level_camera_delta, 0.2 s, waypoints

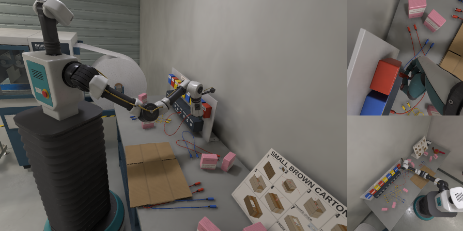R 217 567 1120, 10 66 75, 21 72 -66, 0, tips 17 37 105, 19 57 108, 7 43 64, -9 41 58, -20 38 54. Base. Camera 764, 4 47 88, 100 -9 0

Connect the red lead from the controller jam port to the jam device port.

R506497503500500499501t504525483i506474479m500500500r500500499l501500500 B500500500
